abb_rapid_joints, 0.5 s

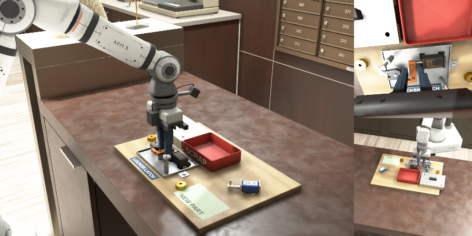R joints 30 19 104 0 57 -6, 489 -248 50, -1 0 -100, -40 -91 0, 21. Torso joints 370. Camera -272 -832 560, 74 53 -40, 57 -82 -2
MoveAbsJ [29.9,19.3,104.3,-0.3,56.9,-5.9], vmax, fine, tool0;
g_MoveTo 21.3;
Set_torso [370.2];

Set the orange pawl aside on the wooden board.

MoveAbsJ [29.9,19.5,104.5,-0.3,56.4,-5.9], vmax, fine, tool0;
g_MoveTo 0.3;
